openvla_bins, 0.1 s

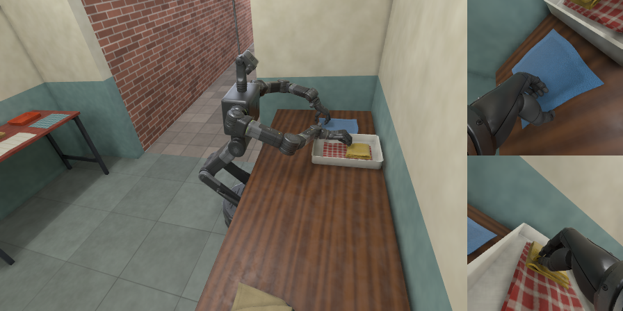R 709 -80 1559, 72 63 28, 64 -45 -62, 0, tips 15 39 125, 21 52 126, 3 50 126, -12 47 121, -27 49 110. L 627 -239 1812, 2 75 66, -95 -19 25, 43, tips 15 -18 124, 21 -76 125, 4 -76 125, -12 -76 122, -28 -79 109. Base. Camera 986, -13 -80 -58

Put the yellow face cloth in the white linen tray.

127 127 128 128 128 128 0 128 128 128 128 128 128 128 128 128 128 128 128 128 128 128 128 128 128 128 128 128 115 128 128 128 128 128 128 128 128 128 128 128 128 128 128 128 128 128 128
